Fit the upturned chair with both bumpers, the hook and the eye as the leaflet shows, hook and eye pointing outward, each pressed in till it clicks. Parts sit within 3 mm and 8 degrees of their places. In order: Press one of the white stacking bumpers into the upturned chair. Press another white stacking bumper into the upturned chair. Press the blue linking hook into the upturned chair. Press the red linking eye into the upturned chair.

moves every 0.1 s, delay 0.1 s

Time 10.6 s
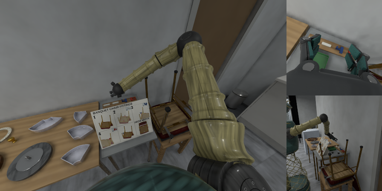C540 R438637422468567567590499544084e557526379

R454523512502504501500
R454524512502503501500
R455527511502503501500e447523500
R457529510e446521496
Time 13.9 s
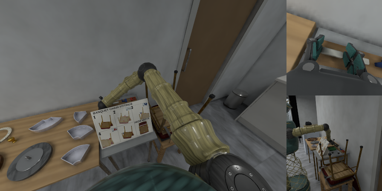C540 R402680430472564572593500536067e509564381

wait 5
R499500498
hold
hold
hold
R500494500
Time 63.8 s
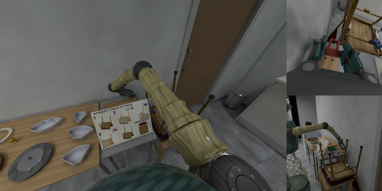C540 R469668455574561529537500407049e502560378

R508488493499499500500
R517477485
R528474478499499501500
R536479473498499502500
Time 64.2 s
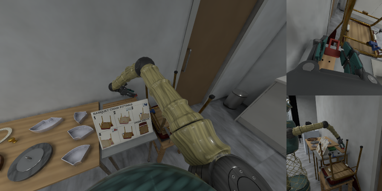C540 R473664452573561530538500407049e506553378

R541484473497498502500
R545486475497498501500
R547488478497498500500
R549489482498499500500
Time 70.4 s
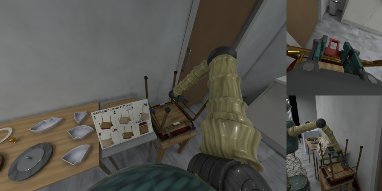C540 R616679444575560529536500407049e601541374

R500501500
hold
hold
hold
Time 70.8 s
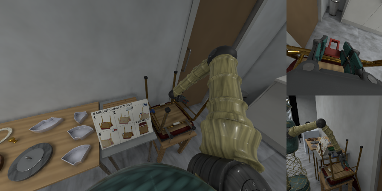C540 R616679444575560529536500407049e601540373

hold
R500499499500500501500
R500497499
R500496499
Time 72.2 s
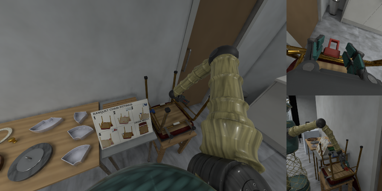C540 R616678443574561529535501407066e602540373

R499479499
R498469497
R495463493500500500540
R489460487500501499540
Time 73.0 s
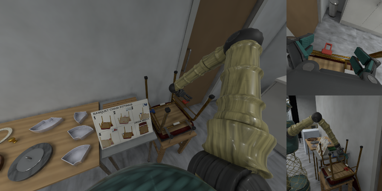C540 R610655436573561529536501407112e607521362

R485486482
R491492490
hold
hold
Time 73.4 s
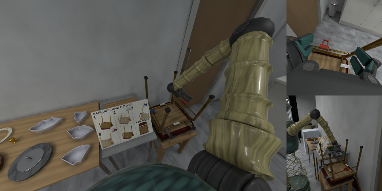C540 R604648428574561529536501407112e606514359

hold
R499500499
hold
hold
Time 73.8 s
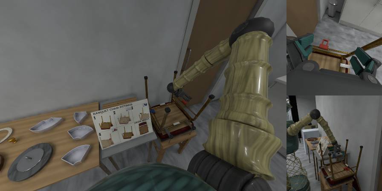C540 R604648428574561529536501407112e606514359

R499500499
hold
hold
hold
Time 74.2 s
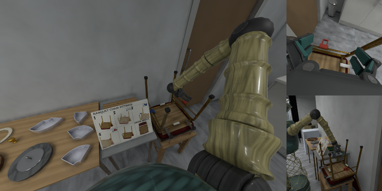C540 R604649427574561528536501407112e606514359

hold
hold
hold
hold
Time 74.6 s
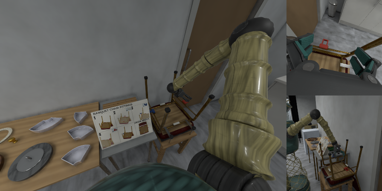C540 R604649428574561528536501407112e605514359

hold
hold
hold
hold
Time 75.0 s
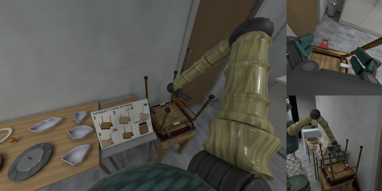C540 R604649428574561528536501407112e605514359

done
